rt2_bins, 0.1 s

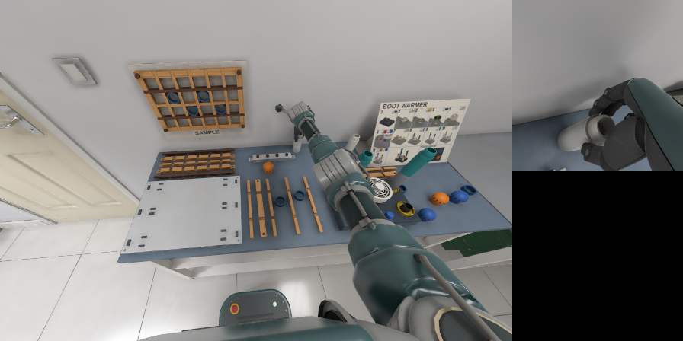R 776 -287 94, 0 0 -100, 72 -70 0, 31, tips 15 23 124, 24 69 125, 6 70 125, -10 40 63, -21 39 57. Base. Camera 131 -10 668, 62 -6 -78, -9 -100 0

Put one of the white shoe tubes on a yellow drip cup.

0 127 128 132 128 128 128 211 128 128 128 128 126 128 129 127 128 128 128 127 128 129 127 128 128 128
